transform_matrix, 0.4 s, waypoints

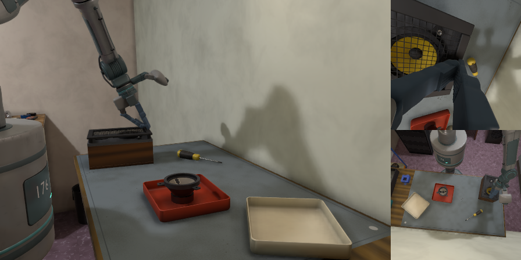R 391 533 927, 42 3 -91, 90 9 42, 0. Base. Camera 365 -644 1140, 18 96 -19, 98 -19 -2
matrix: -0.092 0.903 0.419 0.391 0.996 0.085 0.034 0.533 -0.005 0.420 -0.908 0.927; gripper: 0.000
base: 0.000 0.000 0.000

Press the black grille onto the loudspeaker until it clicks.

matrix: -0.092 0.905 0.415 0.391 0.996 0.086 0.033 0.533 -0.005 0.416 -0.909 0.926
